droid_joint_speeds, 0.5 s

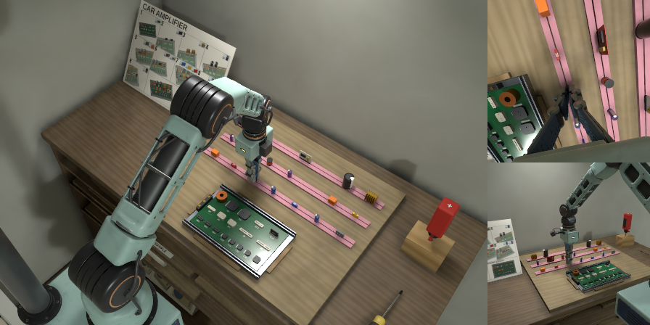R joints 2 47 14 91 -15 44 -71, 571 75 48, 0 0 -100, 100 -1 0, 4. Torso joints 381. Base. Camera -132 -469 1170, 49 41 -77, 63 -77 0

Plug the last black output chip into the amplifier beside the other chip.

[0.01, -0.03, 0.01, 0.01, 0.00, 0.02, 0.00, 1.00, 0.000, 0.000, 0.000, 0.000]
